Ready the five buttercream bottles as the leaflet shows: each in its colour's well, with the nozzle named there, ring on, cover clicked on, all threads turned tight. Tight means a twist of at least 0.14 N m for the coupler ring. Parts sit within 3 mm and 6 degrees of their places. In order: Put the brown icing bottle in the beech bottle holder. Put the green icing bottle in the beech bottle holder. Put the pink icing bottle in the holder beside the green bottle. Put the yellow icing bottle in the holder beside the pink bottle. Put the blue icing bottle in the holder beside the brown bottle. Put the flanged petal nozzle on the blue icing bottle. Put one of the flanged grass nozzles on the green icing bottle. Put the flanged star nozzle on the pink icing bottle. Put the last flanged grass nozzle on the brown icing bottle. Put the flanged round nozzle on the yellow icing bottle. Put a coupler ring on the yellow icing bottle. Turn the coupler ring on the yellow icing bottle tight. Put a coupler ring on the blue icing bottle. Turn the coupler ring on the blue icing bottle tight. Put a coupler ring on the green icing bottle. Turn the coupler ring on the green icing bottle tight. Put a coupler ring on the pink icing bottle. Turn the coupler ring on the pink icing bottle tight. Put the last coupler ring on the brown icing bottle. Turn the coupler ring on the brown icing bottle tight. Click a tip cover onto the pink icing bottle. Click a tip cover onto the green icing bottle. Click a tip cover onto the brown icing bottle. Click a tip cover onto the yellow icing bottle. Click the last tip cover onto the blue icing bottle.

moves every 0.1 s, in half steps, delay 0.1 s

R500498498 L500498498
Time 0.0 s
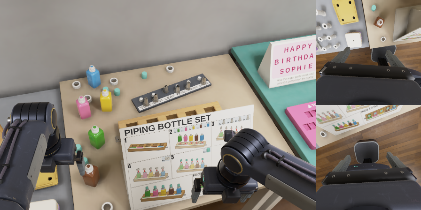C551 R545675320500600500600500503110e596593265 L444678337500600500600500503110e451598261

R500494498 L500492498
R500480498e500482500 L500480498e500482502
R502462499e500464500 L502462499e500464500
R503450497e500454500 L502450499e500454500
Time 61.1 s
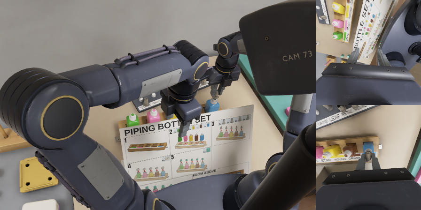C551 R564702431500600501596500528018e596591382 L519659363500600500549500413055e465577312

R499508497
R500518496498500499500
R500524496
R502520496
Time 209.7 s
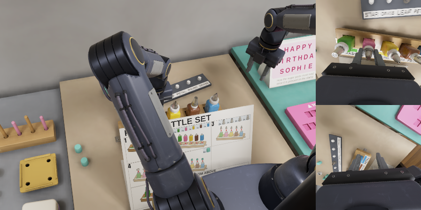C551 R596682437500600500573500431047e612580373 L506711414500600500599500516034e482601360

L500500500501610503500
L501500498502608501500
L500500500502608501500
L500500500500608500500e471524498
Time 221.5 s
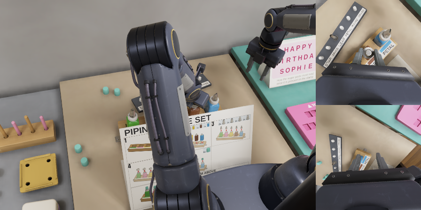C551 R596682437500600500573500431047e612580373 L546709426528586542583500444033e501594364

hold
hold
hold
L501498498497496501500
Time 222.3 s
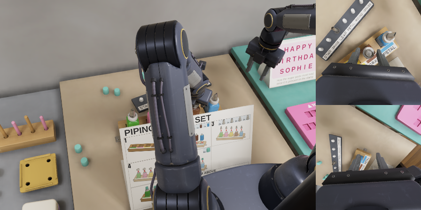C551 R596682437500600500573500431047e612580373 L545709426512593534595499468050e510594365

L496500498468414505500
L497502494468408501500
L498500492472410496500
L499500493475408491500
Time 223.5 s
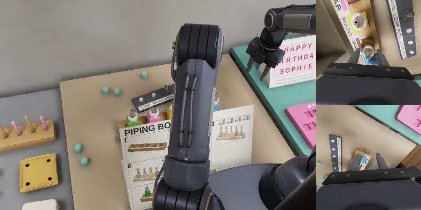C551 R596682437500600500573500431047e612580373 L545710425500600500483500599050e528598370

L499498497500404500500
L499498497500408500500
L498500499500428500500
L501500498502446501460
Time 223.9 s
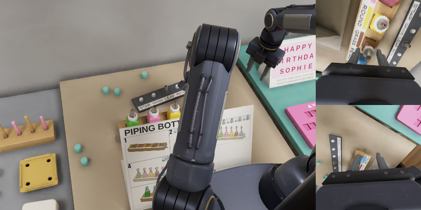C551 R596682437500600500573500431047e612580373 L545710425500600500431500572050e535597369

L499498497502472501460
L499498497500490500460
hold
hold
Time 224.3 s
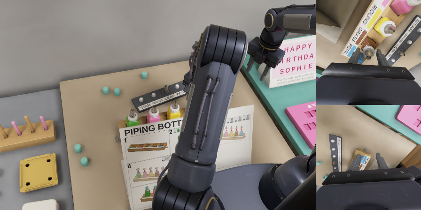C551 R596682437500600500573500431047e612580373 L545710425500600500425500566035e537597368

L499498497500500500465
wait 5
L497498496
hold
hold
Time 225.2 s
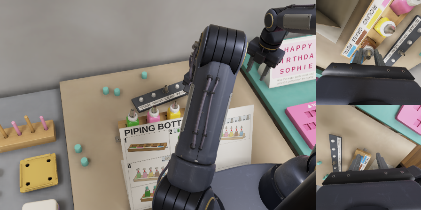C551 R596682437500600500573500431047e612580373 L545710425500600500425500566034e536597368

hold
L499498497500546500500
L499498497500594500500
L498498499500616500500
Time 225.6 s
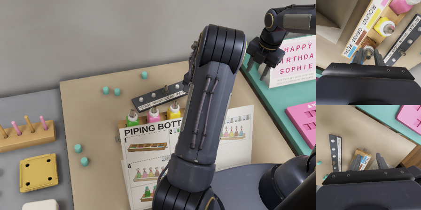C551 R596682437500600500573500431047e612580373 L545710425500600500441500580034e533597369

L496498498500616500500
L498498499500614500500e449508514
L498498499500618500500
L499500497500616500500
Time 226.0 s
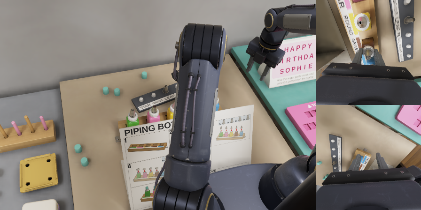C551 R596682437500600500573500431047e612580373 L545710425500600500530500595034e523598371

L499500497500616500500
L499500497500616500500
L499500497500616500500
L499500497500618500500
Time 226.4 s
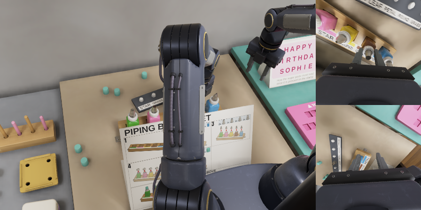C551 R596682437500600500573500431047e612580373 L545710425500600500590499543034e515600373

L501500498499618502500
L501500498499616502500
L499498497500616500500
L499498497500618500500e459526512
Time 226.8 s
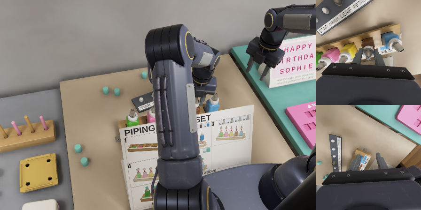C551 R596682437500600500573500431047e612580373 L545710425500600500596500471034e508604375

L499498497500616500500
L501500498500616500500
L501500498500616500500
L501498498500616500500
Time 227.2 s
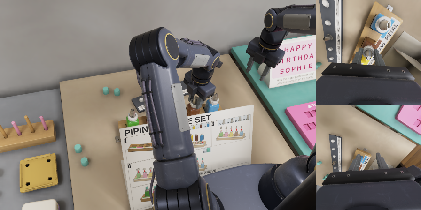C551 R596682437500600500573500431047e612580373 L545711425500600500543500409034e501609376

L499498497500616500500
L500498496500618500500
L500500496500616500500
L500500496500616500500e473528508
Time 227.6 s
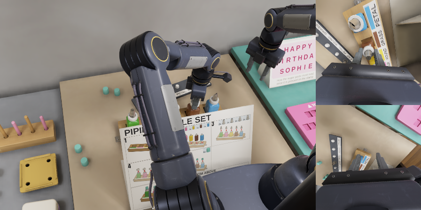C551 R596682437500600500573500431047e612580373 L545711425500600500453500412034e495613378

L499500497500616500500
L499498497500616500500
L499498497500612500510
L499498497500570500500
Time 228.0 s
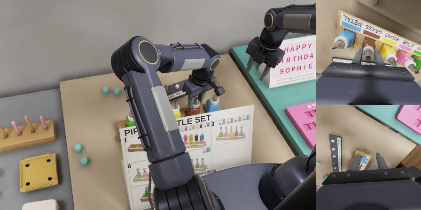C551 R596682437500600500573500431047e612580373 L545711425500600500406500466034e491618379

hold
hold
L499500497500500500500
hold
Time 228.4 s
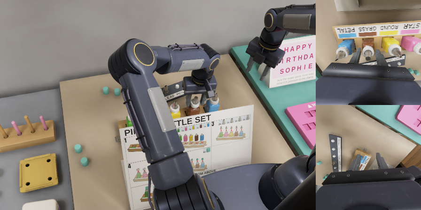C551 R596682437500600500573500431047e612580373 L545711424500600500401500486044e490619379

L499500497500492500500
L501498498500454500500e506496501
L501498498500412500500
L501498498500388500500
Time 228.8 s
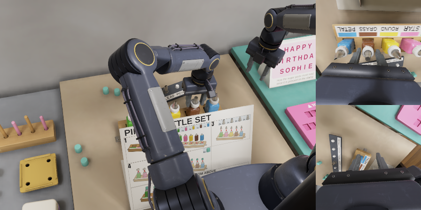C551 R596682437500600500573500431047e612580373 L545711424500600500410500456044e491617379

L501498498500384500500
L499498497500384500500e522480496
L499498497500384500500
L501498498500384500500
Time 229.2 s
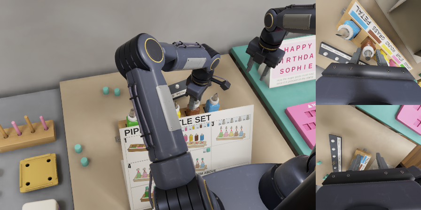C551 R596682437500600500573500431047e612580373 L545711424500600500472500404044e496612378

L501498498500384500500
L501498498500382500500
L499498497500382500500
L498498499500382500500e528484495
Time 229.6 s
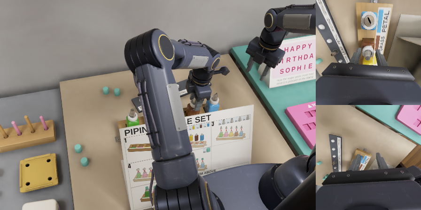C551 R596682437500600500573500431047e612580373 L545711424500600500543500410044e503607376

L499498497500384500500
L499498497500382500500
L501498498500384500500
L500500500500384500500
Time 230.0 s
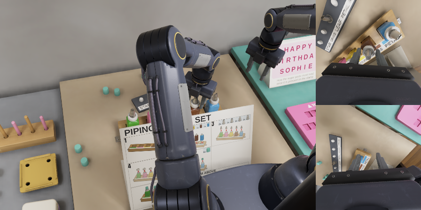C551 R596682437500600500573500431047e612580373 L545711424500600500596500471044e509603374

L500498500500382500500
L499498497500384500500e532488495
L499498497500384500500
L499500497500384500500
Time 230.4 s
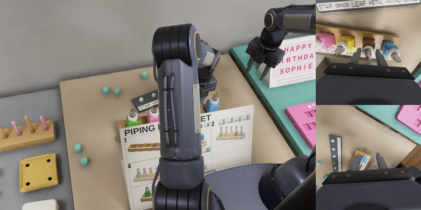C551 R596682437500600500573500431047e612580373 L545711425500600500580500560044e517600373

L501498498500384500500
L501498498500382500500
L501498498500386500500
L499498497500384500500
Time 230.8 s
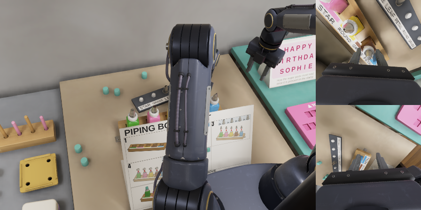C551 R596682437500600500573500431047e612580373 L545711425500600500519500598044e526598371

L498498499502384501500
L498500499502384501500e541500492
L501500498500392500500
L499498497500428500500
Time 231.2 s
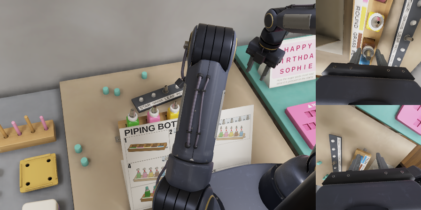C551 R596682437500600500573500431047e612580373 L545711425500600500441500581044e534598369

L499498497500472500500
hold
L499500497500500500460
L501498498500502500460
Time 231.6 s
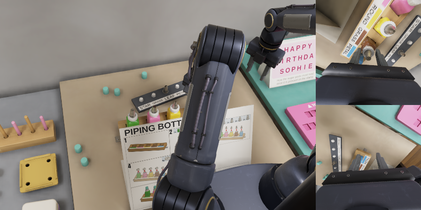C551 R596682437500600500573500431047e612580373 L545711425500600500425500566044e536598369

L501498498500502500460
L498498499500500500463
hold
hold
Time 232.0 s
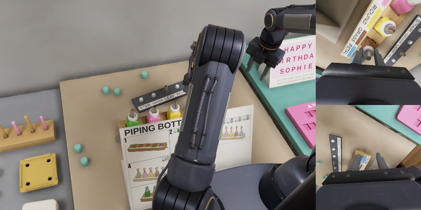C551 R596682437500600500573500431047e612580373 L545711425500600500425501566034e536598369

hold
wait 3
L499498497502546501500
L499500497502594501500
L499500497500618500500
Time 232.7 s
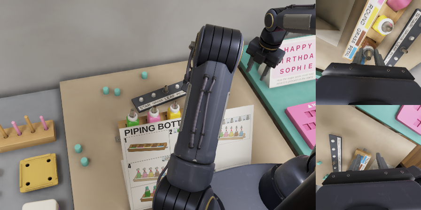C551 R596682437500600500573500431047e612580373 L545711425500600500459500591034e533598369

L499500497500618500500
L499500497500614500500
L499500497500614500500
L499500497500616500500e449512514
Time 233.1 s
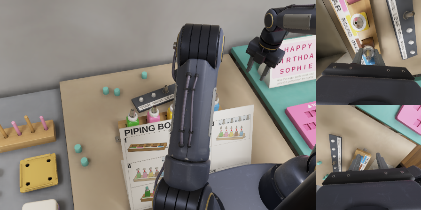C551 R596682437500600500573500431047e612580373 L545711425500600500529500596034e524598371

L499500497500618500500
L499500497499616497500
L499500497498618499500
L499500497500616500500
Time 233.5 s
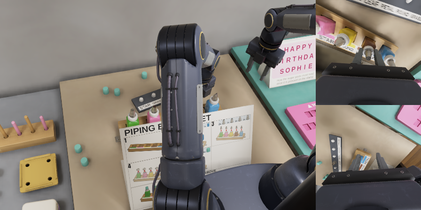C551 R596682437500600500573500431047e612580373 L545711425500600500590500543034e514601373

L500500496500618500500
L500500496500618500500
L499500497500616500500
L499500497500618500500
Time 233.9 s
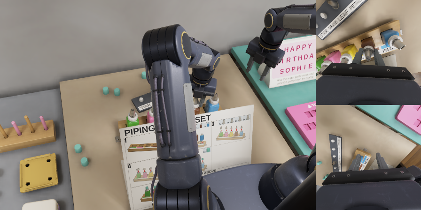C551 R596682437500600500573500431047e612580373 L545711425500600500592500461034e507604375

L499500497498616499500
L499500497498616499500
L499500497500618500500e465528510
L499500497500618500500
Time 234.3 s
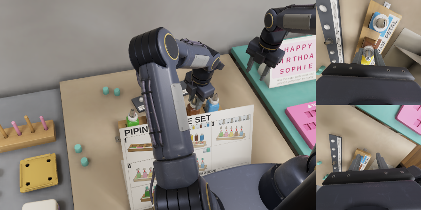C551 R596682437500600500573500431047e612580373 L545711425500600500533500406034e500609377

L499500497500616500500
L499500497500614500500
L499500497500616500500
L499500497500616500500e473532508
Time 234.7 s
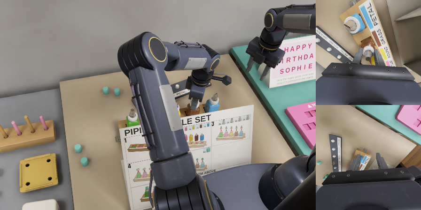C551 R596682437500600500573500431047e612580373 L545711425500600501444500417034e495614378

L499500497500616500500
L499500497499616502500
L499500497499608502511
L499498497497570501500
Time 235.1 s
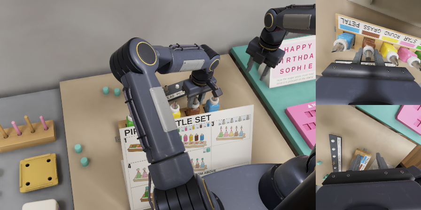C551 R596682437500600500573500431047e612580373 L545711425500600501403500474034e490619379

L499498497498528499500
hold
L499498497500500500500
hold
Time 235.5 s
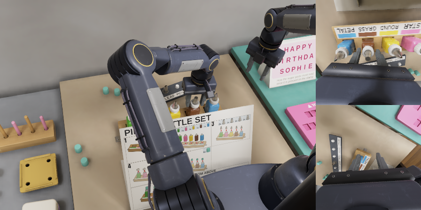C551 R596682437500600500573500431047e612580373 L545711425500600500401500487045e490620379

L500500500500492500500
L500500500500454500500
L501498498500412500500e514486499
L499496497500388500500
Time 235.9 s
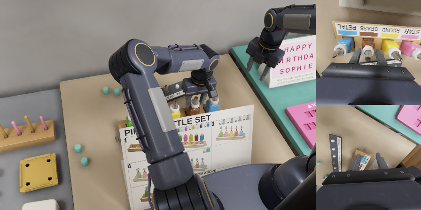C551 R596682437500600500573500431047e612580373 L545711425500600500410500456045e491618379

L499498497500384500500
L499500497499384502500
L501498498500382500500e524480497
L501498498500384500500
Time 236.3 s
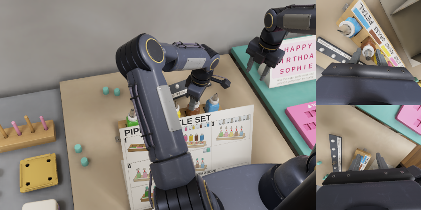C551 R596682437500600500573500431047e612580373 L545711425500600500471500404045e496613378

L499498497500382500500
L501498498500384500500
L501498498500384500500
L499498497500386500500
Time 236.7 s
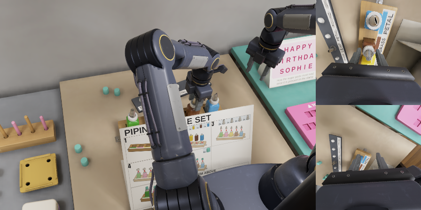C551 R596682437500600500573500431047e612580373 L545711425500600500561500421045e502608376

L499498497500384500500e528484495
L499500497500384500500
L501500498500382500500
L501498498500382500500
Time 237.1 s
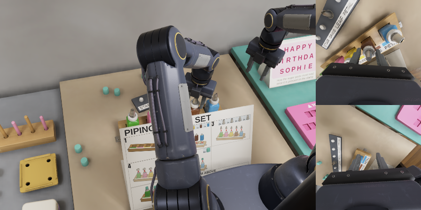C551 R596682437500600500573500431047e612580373 L545712425500600500598500481045e509604375

L501498498500384500500
L499498497500386500500
L499498497500384500500e535488494
L499498497500384500500
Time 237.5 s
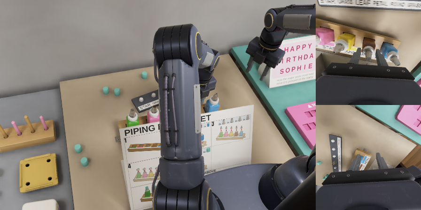C551 R596682437500600500573500431047e612580373 L545711425500600500580500560045e517600373

L499498497500384500500
L501498498500384500500
L499498497500384500500
L498500499500384500500
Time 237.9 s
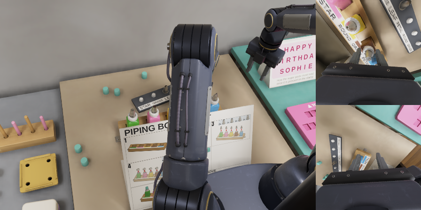C551 R596682437500600500573500431047e612580373 L545711425500600500510500600045e525598371

L498500499500382500500e540498494
L501498498500382500500
L499498497500394500500
L499498497500432500500
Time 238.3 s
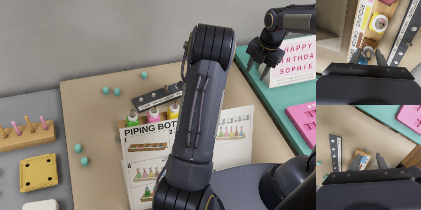C551 R596682437500600500573500432047e612580373 L545711425501600500434500575045e534598369

L499498497502472501500
hold
L499500497500500500460
L499500497500502500460
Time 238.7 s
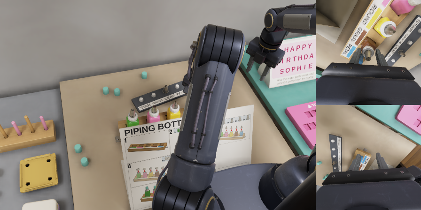C551 R596682437500600500573500431047e612580373 L545711425500600500425500566045e536598369

L499500497500502500460
L501498498
L499498497500500500490
L499498497500500500490
L499498497500500500490
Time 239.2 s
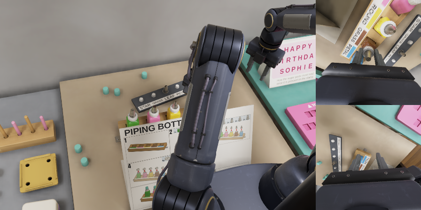C551 R596682437500600500573500431047e612580373 L545711425500600500425500566034e536598369

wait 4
L498498499500542500500
L498498499500586500500
L498498499500606500500
L498498499500606500500
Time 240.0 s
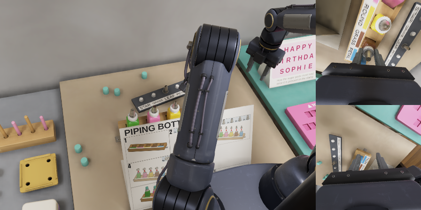C551 R596682437500600500573500431047e612580373 L545712425500600500456500590034e531598370

L498498499500606500500e452508513
L498498499500608500500
L498498499500606500500
L498498499500606500500
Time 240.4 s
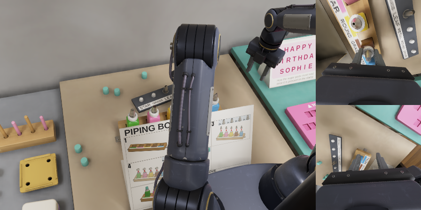C551 R596682437500600500573500431047e612580373 L545712425500600500531500595034e521599372

L501498498500608500500
L501498498500610500500
L501500498500610500500
L499500497500608500500
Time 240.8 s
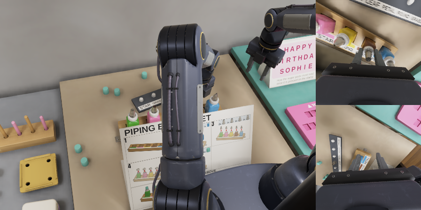C551 R596682437500600500573500431047e612580373 L545712425500600500593500538034e514602374

L499498497500608500500
L499498497500608500500e462522511
L499500497500606500500
L499500497500606500500
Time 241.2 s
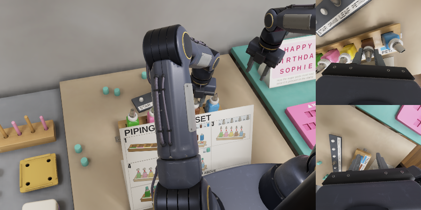C551 R596682437500600500573500431047e612580373 L545712425500600500596500472034e507605376

L499500497500608500500
L499498497499608502500
L499498497501608503500
L499498497502608501500
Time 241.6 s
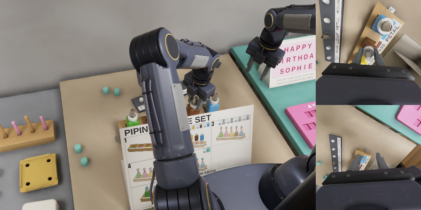C551 R596682437500600500573500431047e612580373 L545712425500600499549499413034e501609377

L499500497500608500500
L498500499500608500500e470528509
L499500497500608500500
L499498497500608500500
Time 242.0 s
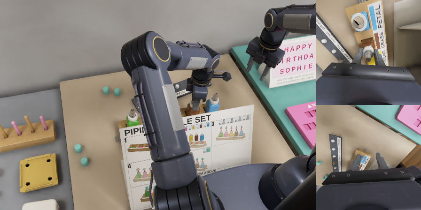C551 R596682437500600500573500431047e612580373 L545712425500600500475500403034e495614378

L501500498500608500500
L499500497500604500500
L499498497501582498500
L499498497500554500500
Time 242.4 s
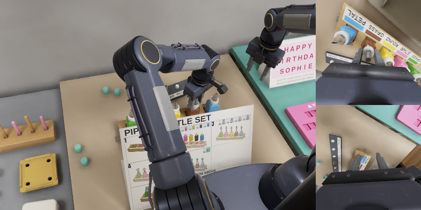C551 R596682437500600500573500432047e612580373 L545712425500600500416500446035e492618379

L499500497500528500500
hold
hold
hold
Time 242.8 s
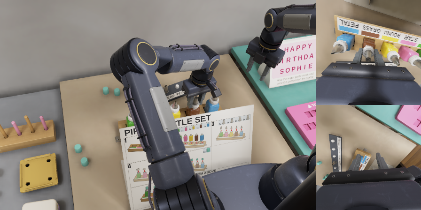C551 R596682437500600500573500431047e612580373 L545712425500600500408500460034e491618379

L499498497500502500513
hold
hold
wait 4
L501500498
